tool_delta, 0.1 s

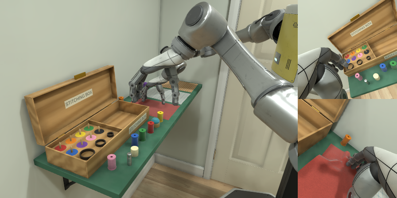R 36 461 1066, 0 100 0, -92 0 40, 94, tips 10 -3 134, 25 106 136, 7 108 136, -11 106 132. L 28 240 575, 1 100 0, 97 0 -24, 95, tips 10 3 134, 25 -107 136, 6 -109 135, -11 -108 131. Base. Camera 498, 1 39 92, 100 -3 0

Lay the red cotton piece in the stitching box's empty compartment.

R489500499500500497493t500503500i500497500m500495500r500496500 L536484508500500504493t500498500i500504500m500505500r500505500
